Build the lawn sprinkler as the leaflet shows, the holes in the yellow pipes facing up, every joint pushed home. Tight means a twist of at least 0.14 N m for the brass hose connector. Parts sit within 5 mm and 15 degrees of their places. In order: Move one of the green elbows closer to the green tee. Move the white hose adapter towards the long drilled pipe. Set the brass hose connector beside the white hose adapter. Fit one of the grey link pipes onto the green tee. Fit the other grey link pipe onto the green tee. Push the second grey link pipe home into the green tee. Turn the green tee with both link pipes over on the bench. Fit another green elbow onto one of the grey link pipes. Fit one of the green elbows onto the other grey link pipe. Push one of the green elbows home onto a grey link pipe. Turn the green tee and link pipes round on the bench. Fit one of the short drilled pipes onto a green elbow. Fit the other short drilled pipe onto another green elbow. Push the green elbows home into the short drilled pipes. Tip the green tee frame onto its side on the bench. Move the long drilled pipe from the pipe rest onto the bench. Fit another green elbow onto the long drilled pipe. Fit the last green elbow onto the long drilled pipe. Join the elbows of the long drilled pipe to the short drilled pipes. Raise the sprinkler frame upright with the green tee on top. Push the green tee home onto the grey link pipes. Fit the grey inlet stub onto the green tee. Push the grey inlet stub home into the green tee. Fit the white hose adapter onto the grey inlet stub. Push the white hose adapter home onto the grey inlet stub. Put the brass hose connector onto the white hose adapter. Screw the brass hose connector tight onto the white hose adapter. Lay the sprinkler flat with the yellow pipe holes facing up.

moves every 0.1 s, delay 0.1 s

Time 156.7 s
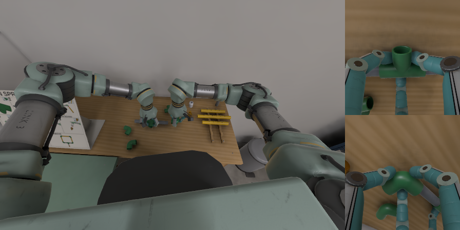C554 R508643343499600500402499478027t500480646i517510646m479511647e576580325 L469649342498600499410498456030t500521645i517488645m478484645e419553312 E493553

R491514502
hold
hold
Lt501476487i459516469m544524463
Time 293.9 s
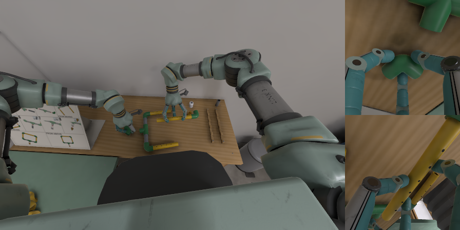C554 R505635346508594467511467406056t500503640i542531647m458533646e557553331 L439648331500600500582500443028t500522646i519490646m480489646e392550296 E493553

Li482509491m520511489
Lt500487494i482508491
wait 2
L501496499
L501483499
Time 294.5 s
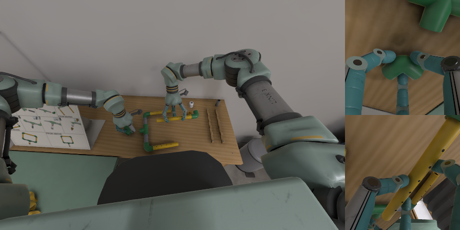C554 R505635346508594467511467406056t500503640i542531647m458533646e557553331 L439648331500600500582500443027t500522645i518490645m481489646e392550296 E493553

L501470499500498501500
L503463499500493501500
L505465499500486500500
L506474499500479500500i482507492
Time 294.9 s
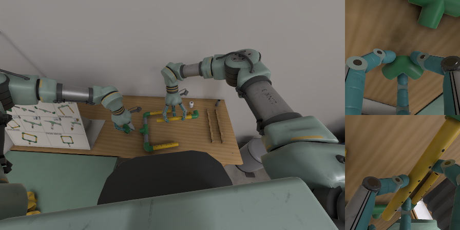C554 R505635346508594467511467406056t500503640i542531647m458533646e557553331 L440642331500600500583500445027t500522645i518490645m481489646e391546295 E493553

L507482500500476500500
L508488501500474500500
L508491500500474500500
L508493500500474500500
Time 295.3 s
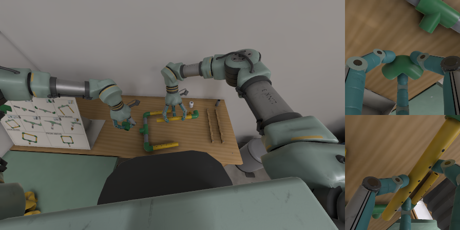C554 R505635346508594467511467406056t500503640i542531647m458533646e557553331 L442635331500600500595500469027t500522645i518490645m481489646e391543295 E493553

L508494500500474500500
L507495500500474500500i481506491e505501504
L508495501500473500500
L508496501500473500500
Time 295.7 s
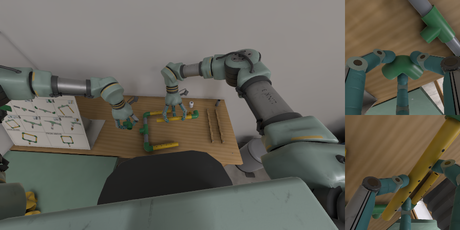C554 R505635346508594467511467406056t500503640i542531647m458533646e557553331 L444634332500600500600500493027t500522645i518490645m481489646e392543296 E493553

L508496500500474500500
L507497500500474500500
L507497500500474500500
L508497500500474500500
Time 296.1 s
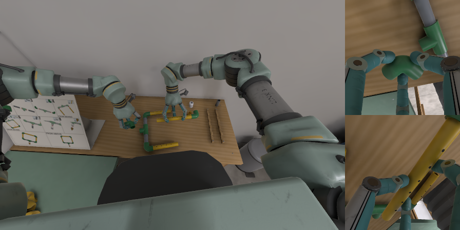C554 R505635346508594467511467406056t500503640i542531647m458533646e557553331 L446633332500600500597500526027t500521645i518489645m480489646e393544297 E493553

L508497500500474500500
L508497500500474500500
L508497500500473500500
L507497500500473500500
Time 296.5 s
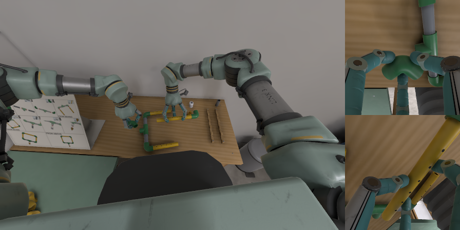C554 R505635346508594467511467406056t500503640i542531647m458533646e557553331 L448632333500600500586500552027t500521645i518489645m480489646e394545298 E493553

L507497500500473500500
L507497500500474500500
L508497500499474500500
L508497500499474500500
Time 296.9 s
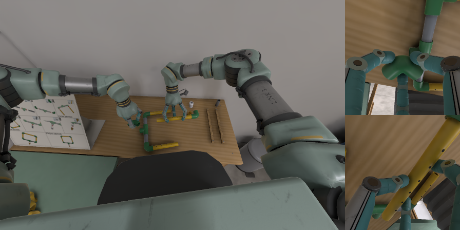C554 R505635346508594467511467406056t500503640i542531647m458533646e557553331 L450632333501600500567500574027t500521645i518489645m480489646e395547298 E493553

L508496501500474500500
L507496501500474501500
L507497500500474501500
L508497500500474500500
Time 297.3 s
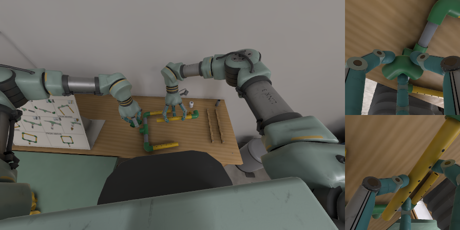C554 R505635346508594467511467406056t500503640i542531647m458533646e557553331 L452631334500600499544500590027t500521645i518489645m480489646e396548299 E493553

L508497500500473500500
L508497500500473500500
L507497500500473500500
L507497500500474500500
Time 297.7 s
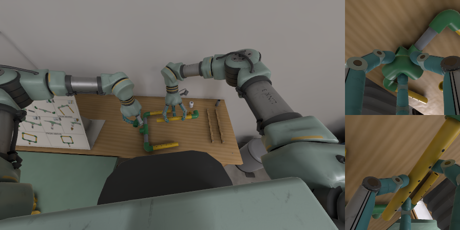C554 R505635346508594467511467406056t500503640i542531647m458533646e557553331 L455631334501600499516501599027t500521645i518489645m480489646e397550300 E493553

L507497500500474500500
L508497500500474501500t499488495i481506491m521510489e506502504
Re495498500 L508497500500474501500
L508497500500474501500
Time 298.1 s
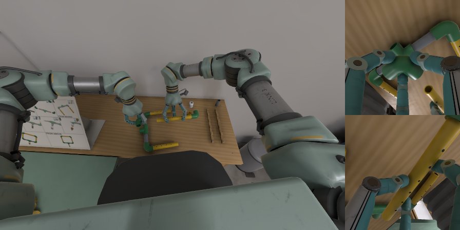C554 R505635346508594467511467406056t500503640i542531647m458533646e557553331 L456630334501600499491501600027t500521645i518489645m480489646e398551301 E493553

L508496500499474500500
L507497500499474500500
L507497500500473500500
L507497501500473501500
